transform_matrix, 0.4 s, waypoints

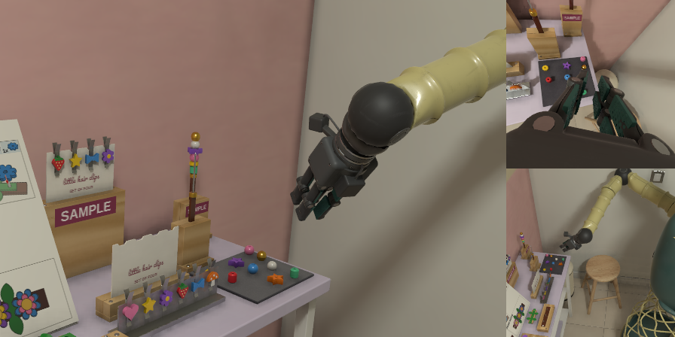R 729 102 150, 67 -5 -74, -7 -100 0, 21. Camera -65 674 435, 84 -49 -24, -48 -87 8
matrix: 0.740 -0.070 0.669 0.729 -0.050 -0.998 -0.048 0.102 0.670 0.002 -0.742 0.150; gripper: 0.021

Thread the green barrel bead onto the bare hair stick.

matrix: 0.743 0.001 0.670 0.764 -0.001 -1.000 0.003 0.100 0.670 -0.003 -0.743 0.048
